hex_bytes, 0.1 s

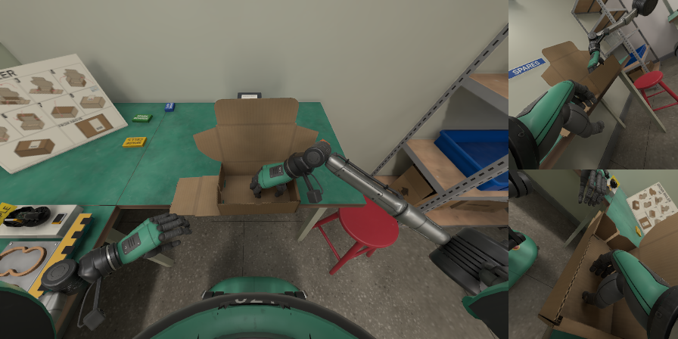R 46 491 282, -1 100 8, -100 -1 1, 44, tips 15 17 124, 21 76 126, 4 76 125, -12 77 122, -28 78 109. L -206 495 147, 50 78 37, -64 63 -45, 40, tips 15 -19 125, 21 -74 126, 4 -74 125, -13 -75 122, -28 -75 109. Base. Head 0 46. Camera 1309, 0 79 62, 100 0 0

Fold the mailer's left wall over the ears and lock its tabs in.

800800800800800800B2380080080080080080080080080080080080080080080081F83E86585B7E97EE9EA7FA80E800800800800800800800800800800800800800800800800800800
